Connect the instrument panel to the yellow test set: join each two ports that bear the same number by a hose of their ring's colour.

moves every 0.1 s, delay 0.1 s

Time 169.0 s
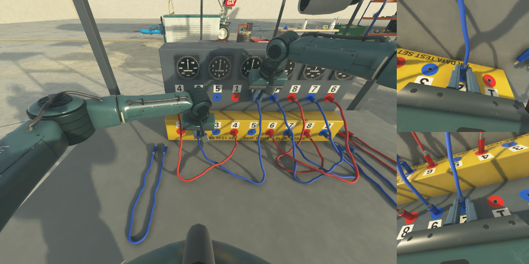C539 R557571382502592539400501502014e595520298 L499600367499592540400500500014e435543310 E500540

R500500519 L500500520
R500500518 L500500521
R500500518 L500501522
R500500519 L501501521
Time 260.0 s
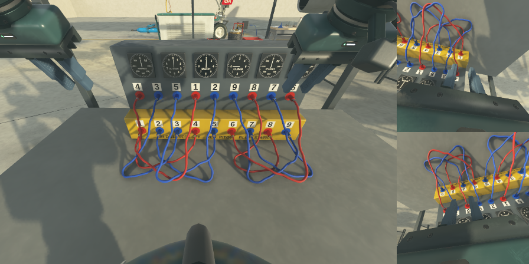C540 R555533321500590543400499502028e619505262 L439530319501590543400500501028e380517270 E500540

R512496489
hold
hold
hold
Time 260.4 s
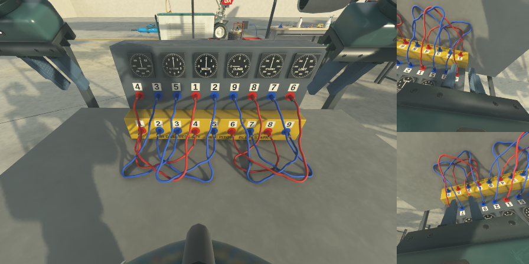C540 R559531316500591542400500502028e621507260 L439529319501590543400500501028e380517270 E500540

hold
hold
hold
hold
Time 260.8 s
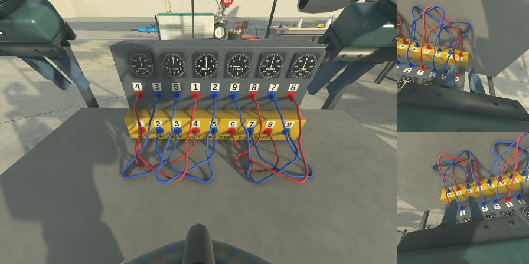C540 R559531316501591542400500502028e621507260 L439530319501590543400500501028e380517270 E500540

hold
hold
hold
hold
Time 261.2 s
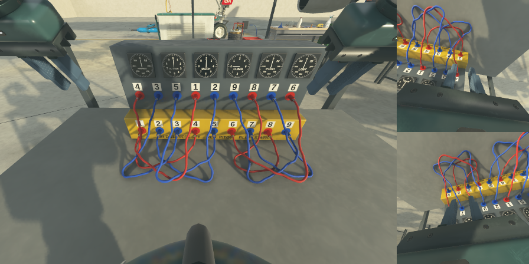C540 R559531316501591542400500502028e621507260 L439530319501590543400500501028e380517270 E500540

done
